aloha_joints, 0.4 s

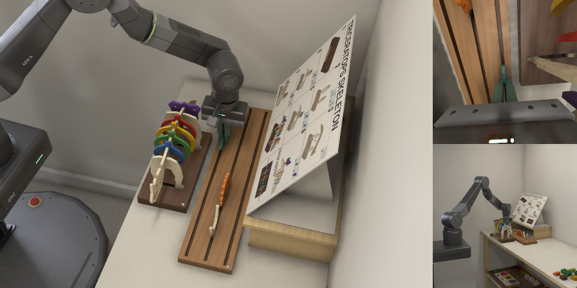R joints -32 58 66 0 56 118, 615 268 39, 0 0 -100, -100 -7 0, 5. Torso joints 419. Camera 880 -601 1072, -20 62 -76, 95 32 0
[-0.554, 1.020, 1.146, 0.003, 0.970, 2.056, 0.05, 0.419]

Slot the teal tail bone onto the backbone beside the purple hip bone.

[-0.554, 0.973, 1.138, 0.003, 1.025, 2.056, 0.00, 0.419]
